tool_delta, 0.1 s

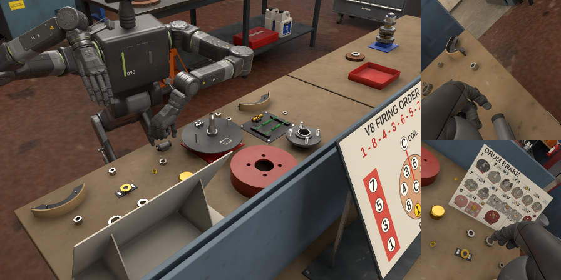R -342 526 999, 0 100 0, 54 0 -84, 96, tips 15 -12 123, 21 106 124, 4 106 125, -13 107 122, -28 104 102. L -191 770 1095, 0 100 0, 82 0 57, 48, tips 15 -4 124, 15 -90 125, 6 -43 75, -10 -40 66, -21 -39 60. Base. Camera 1639, -1 58 81, 100 3 0

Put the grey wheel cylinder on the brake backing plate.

R500500500t500500500i500500500m500500500r500500500l500500500 L499500522500500500501t500500500i500500500m500500500r500500500l500500500 B500500500
